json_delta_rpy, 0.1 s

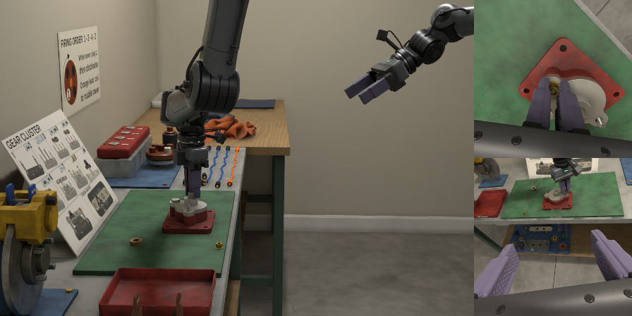R 408 -22 328, -19 81 -55, 98 22 -2, 94. L 374 388 80, 0 0 -100, -87 -49 0, 13. Camera -1254 200 566, 97 5 -23, 5 -100 0

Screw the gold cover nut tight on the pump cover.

{"left": {"position": {"x": 0.1, "y": 0.4, "z": -0.9}, "rotation": {"roll": 0.2, "pitch": 0.0, "yaw": -9.1}, "grip": 0.00}}
